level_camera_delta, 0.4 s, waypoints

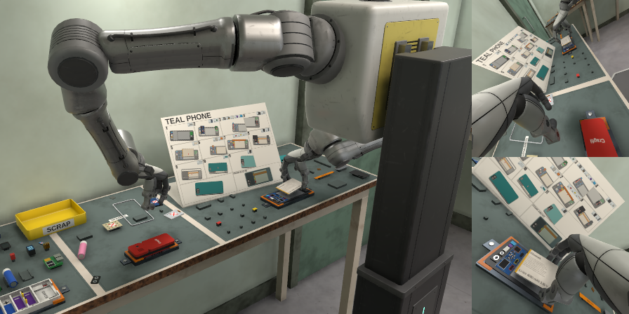R 214 649 1407, 6 99 10, -63 -4 77, 58, tips 12 13 134, 26 87 136, 7 87 135, -11 47 60. L -213 601 1131, 0 100 0, -48 0 -88, 10, tips 17 -32 122, 18 -70 124, 7 -47 80, -11 -43 72. Base. Camera 697, 1 37 93, 100 -2 0

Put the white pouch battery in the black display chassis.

R502513501500502501485t501510499i499495499m500494499r500499500 L500500500500500500499t501499500i500500500m500500500r500500500 B500500500
